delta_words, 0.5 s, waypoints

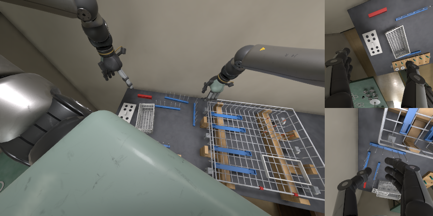R 265 526 424, -21 97 11, 14 14 -98, 31, tips 0 -27 145, 23 22 147, 0 22 146, -23 22 147. L -218 397 410, 0 100 0, 84 0 -54, 126, tips 0 76 145, 23 -74 147, 0 -74 147, -23 -74 147. Base. Camera 733, 0 85 53, 100 0 0

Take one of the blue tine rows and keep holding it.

R left 11 down 27 away 4 tipaway 3 ccw 30 tipright 8 close 1t500502500i500501500m500501501r500501500 L right 0 B500500500
